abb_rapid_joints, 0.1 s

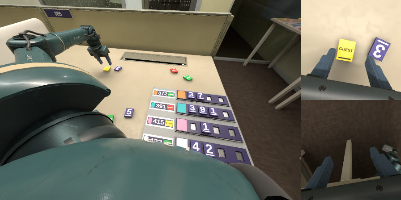R joints 95 45 -97 76 -86 88 -91, 551 -296 111, 1 -1 -100, -85 -53 0, 72. L joints 77 86 -85 56 -85 68 0, 380 735 63, 23 13 -97, 52 -86 1, 58. Torso joints 282. Base. Head 42 49. Camera 87 52 457, 48 44 -76, 67 -74 0
T_ROB_R: MoveAbsJ [95.3,44.8,-96.5,76.4,-86.1,88.1,-90.7], vmax, fine, tool0;
T_ROB_R: g_MoveTo 71.7;
T_ROB_L: MoveAbsJ [76.6,86.5,-84.8,55.5,-85.3,67.6,-0.3], vmax, fine, tool0;
T_ROB_L: g_MoveTo 57.7;
Set_torso [282.5];
Set_base [0.0,0.0,0.0];
Set_head [42.2,49.5];

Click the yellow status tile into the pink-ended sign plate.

T_ROB_L: MoveAbsJ [74.6,85.9,-85.8,53.1,-82.9,65.0,-1.5], vmax, fine, tool0;
Set_head [42.0,49.4];
